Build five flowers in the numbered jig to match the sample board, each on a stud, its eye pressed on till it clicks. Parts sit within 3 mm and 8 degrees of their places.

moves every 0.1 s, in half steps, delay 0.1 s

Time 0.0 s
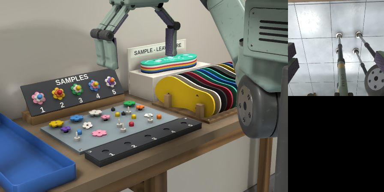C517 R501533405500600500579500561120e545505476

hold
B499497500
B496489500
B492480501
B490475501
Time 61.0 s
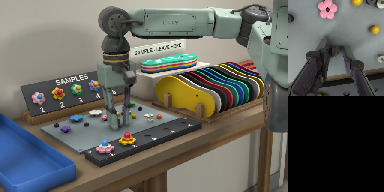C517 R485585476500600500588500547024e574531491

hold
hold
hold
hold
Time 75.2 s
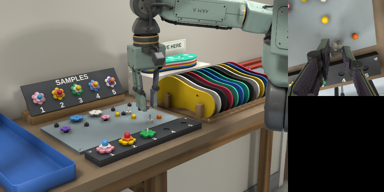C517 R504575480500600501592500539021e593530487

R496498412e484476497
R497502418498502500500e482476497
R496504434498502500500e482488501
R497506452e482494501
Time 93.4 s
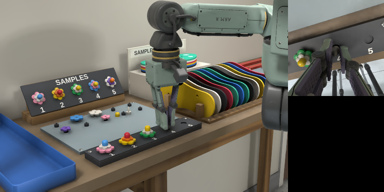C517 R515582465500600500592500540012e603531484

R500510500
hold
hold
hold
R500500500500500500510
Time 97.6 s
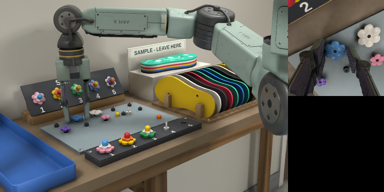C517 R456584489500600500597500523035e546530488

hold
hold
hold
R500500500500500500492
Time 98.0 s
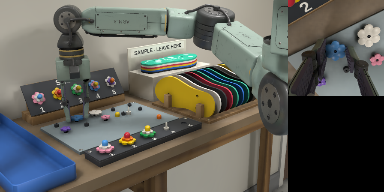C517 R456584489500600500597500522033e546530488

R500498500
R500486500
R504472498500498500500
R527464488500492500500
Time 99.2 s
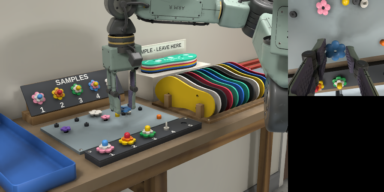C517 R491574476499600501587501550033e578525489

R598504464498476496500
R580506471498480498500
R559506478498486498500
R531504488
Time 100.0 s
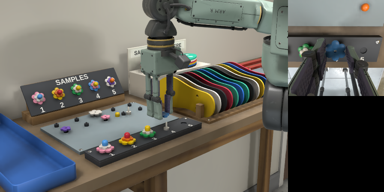C517 R512575468500600500577500564033e600530485

R515504485
R515508485
R509512489
R506516494
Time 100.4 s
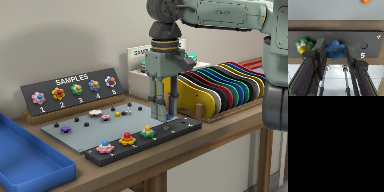C517 R515577466500600500577500564033e602530484

R502516498
R500522500
R500526500
R500520500
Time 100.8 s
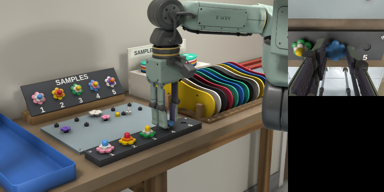C517 R515581465500600500577500564033e602532485

hold
hold
R500502500500498500510
R500502500500498500508
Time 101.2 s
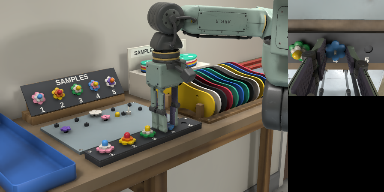C517 R515582465500600500577500564033e602533485

hold
hold
R500496500
R500484500
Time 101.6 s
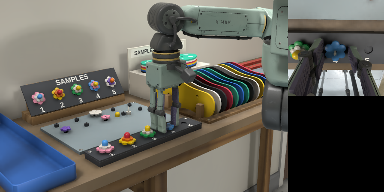C517 R515583465500600500576500565041e602534485

R496472502500500500492
R473472516
R448478531
R423486545
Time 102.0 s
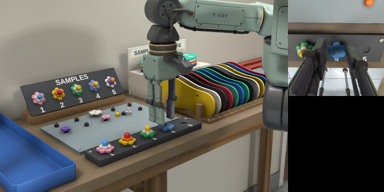C517 R512578467500600500576500564033e601531485

R411492554
R404496558
R403498556
R407502554
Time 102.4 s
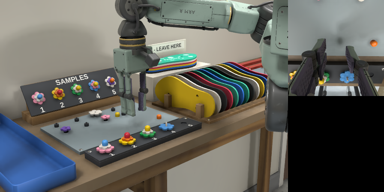C517 R494576478501600499576500565033e584529489

R413504552
R431506543
R450508529
R473506516
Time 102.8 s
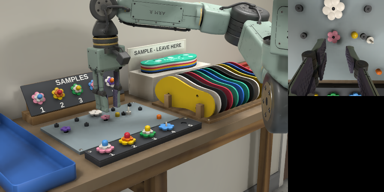C517 R478577488501600499576500565033e567530491

hold
hold
hold
R500518502
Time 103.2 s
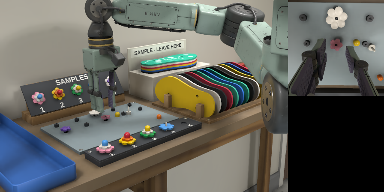C517 R475577489500600500576500565033e564530491

R500534502
R500536502
R500522500
R500510500
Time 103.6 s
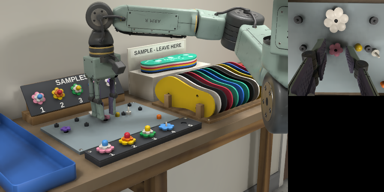C517 R475583489500600500576500565033e565533491

hold
hold
R500500500500500500483
hold
hold
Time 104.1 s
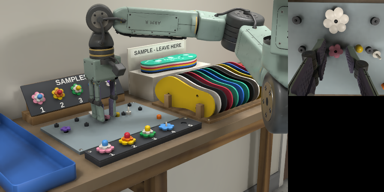C517 R475584489500600500576500565033e565533492

hold
hold
hold
R500500500500500500493
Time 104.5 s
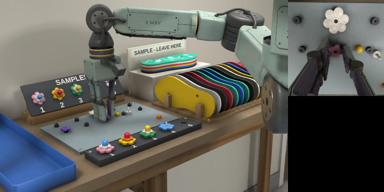C517 R475584489500600500576500565022e565533492

R500500500500500500504
R500492500
R500478500
R511466491500498500500
R533462480500492500500
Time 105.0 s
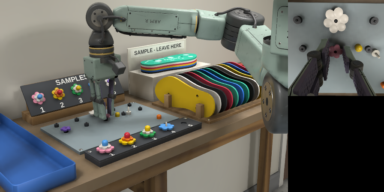C517 R475582489500600500576500565022e565533491

R560468466500484500500
R577476455500480500500
R589486446500480498500
R592492442498480498500
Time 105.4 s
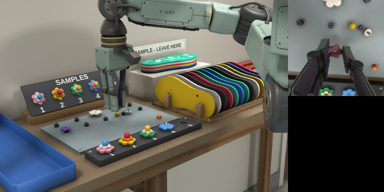C517 R486575483499600501570500571022e575530491

R591498444498478498500e579500485
R587502448498478498500e577498481
R575504455498482498500e573484475
R558508464498488498500e559480476
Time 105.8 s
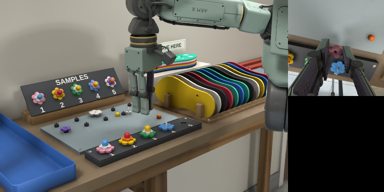C517 R504574472499600501559500581022e592530488

R539508477498492498500e537484482
R517504491e514498493
R504500498
hold
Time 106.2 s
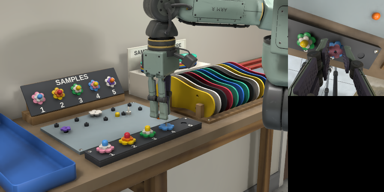C517 R513575467500600500553500585022e601527484

hold
hold
R508508495
R513514491
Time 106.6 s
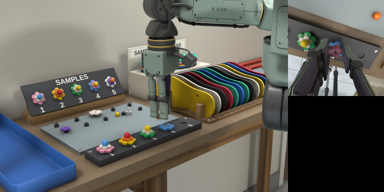C517 R513575466500600500553500585022e600527484

R512518493
R506518498
R502520500
R500520500
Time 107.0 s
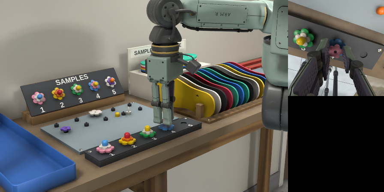C517 R515579465500600500553500585022e602529484

R500512500
hold
hold
R500500500500500500510
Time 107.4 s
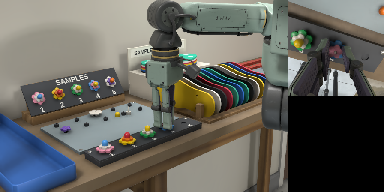C517 R515581465500600500553500585022e602530484

R500500500500500500508
hold
hold
R500494500
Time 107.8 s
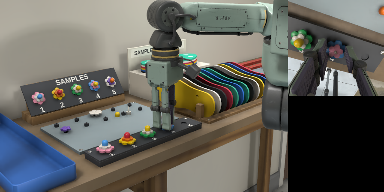C517 R515581465500600500553500585030e602530484

R500480500
R496474504500506500492
R489480513500518500500
R479490519500530500500
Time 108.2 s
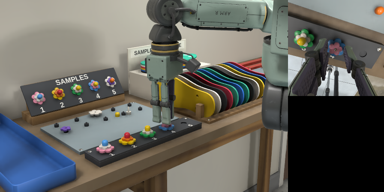C517 R514577466500600500556500583023e602529484

R475496524500536500500
R474498526500540500500
R472498528500542500500
R472498528502540500500
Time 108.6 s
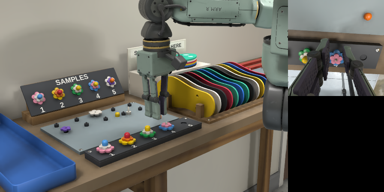C517 R509576471500600499576500566022e598525484

R472498528502540500500
R472498526500540500500
R472500526500542502500
R472500528500542502500
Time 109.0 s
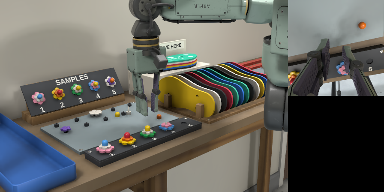C517 R503576476501600499591500541022e593521485

R472500528502540502500
R472500526502540500500e473512512
R472502526500542500500e473514512
R472502526500540500500e474506508
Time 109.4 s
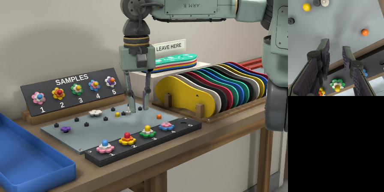C517 R497576482500600500599500512022e588520486

R472502528500540500500
R474502528502540500500
R472502528502542502500
R472502528502542502500
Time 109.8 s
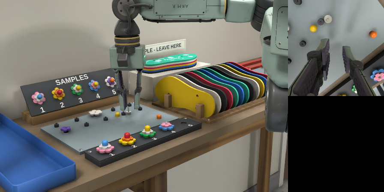C517 R492577488501600500599499483022e582521487

R472504526500540502500
R474506526500540500500
R474506526500538500500
R479506521500532500500e478516507
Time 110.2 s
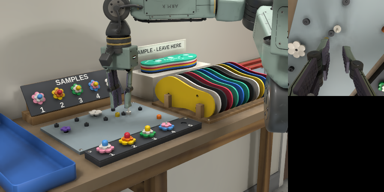C517 R486578493500600500589499455022e576519487

R483506515502526502500e485526511
R491506511502516502500e493520508
hold
R500500500500502500500
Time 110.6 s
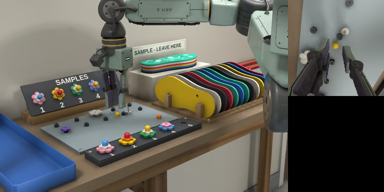C517 R483579496500600500581500441022e573523489

hold
R500500500
R500510500
R500528498
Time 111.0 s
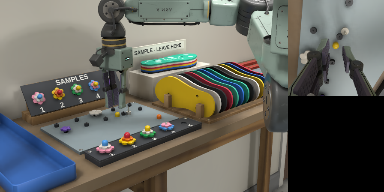C517 R483579496500600500581500441022e573523489

R500536496
R500530498
R500516500
hold
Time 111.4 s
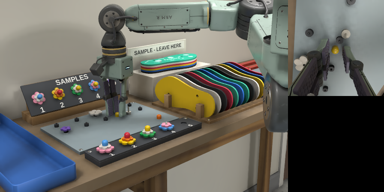C517 R483585496500600500581500441022e573525490

R500502500
R500500500500500500486
hold
hold
hold
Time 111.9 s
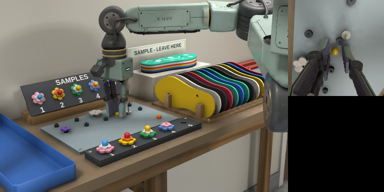C517 R483585496500600500581500441018e573526490

hold
hold
R500500500500500500495
hold
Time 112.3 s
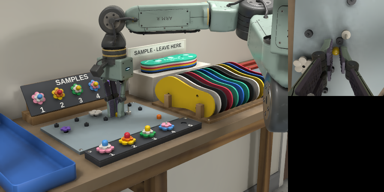C517 R483585496500600500581500441011e573526490

R500498500
R500486500
R504472498500498500500
R519460483500494500500
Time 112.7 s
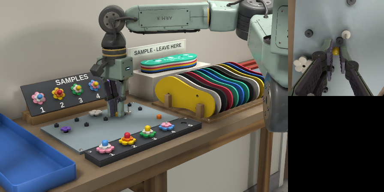C517 R483584496500600500581500441011e573525490

R536458466500490500500
R559462446500484500500
R574474435500482498500
R582486429498480498500
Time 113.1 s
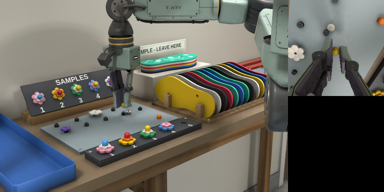C517 R490576489499600501585501447011e580521487

R581494427498480498500
R579498427498482498500
R572502433498484498500
R559506446498486498500
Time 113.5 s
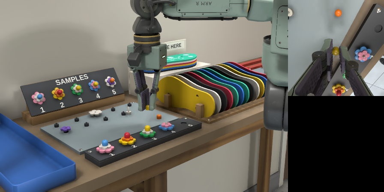C517 R506574475499600501591501459011e596520483

R542508461498490498500
R525506478
hold
hold
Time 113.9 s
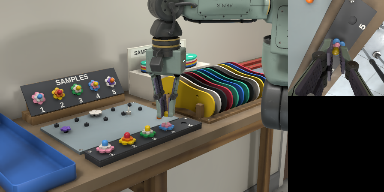C517 R515575466500600501594500465011e604522481

hold
R497506492
R497512488
R497516490
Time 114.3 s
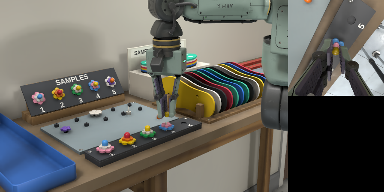C517 R515576466500600500594500465011e604522481

R500514496
R500512500
R500510502
R500512500
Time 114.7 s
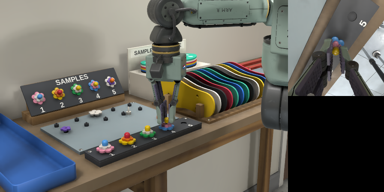C517 R515579464500600500594500465011e603523481

R500518500
hold
R502518500
hold
